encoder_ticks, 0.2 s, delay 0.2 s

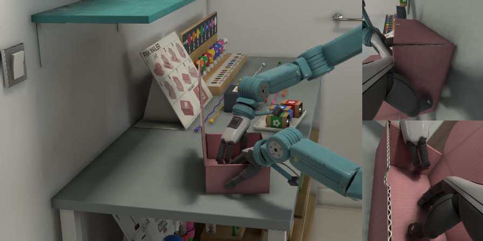R joints 61 24 -74 84 59 -50 -3, 512 -23 18, 1 0 -100, 52 85 0, 40, tips 15 19 125, 21 74 126, 4 74 125. L joints 17 26 -29 108 35 -45 -62, 509 119 30, 70 6 -71, -16 98 -8, 19, tips 13 -32 122, 21 -67 125, 4 -65 124. Torso joints 322. Base. Camera 331 1531 653, 20 -93 -30, -98 -20 -3
2744,2319,1204,3006,2723,1483,2019,40,15,19,125,21,74,126,4,74,125,2239,2345,1714,3279,2443,1537,1345,19,13,-32,122,21,-67,125,4,-65,124,322,0,0,2048

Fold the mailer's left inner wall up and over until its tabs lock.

2736,2316,1199,2991,2724,1493,2009,34,18,23,124,21,72,125,5,74,125,2246,2349,1708,3254,2453,1536,1335,4,18,-57,113,20,-44,117,5,-56,121,321,0,0,2048
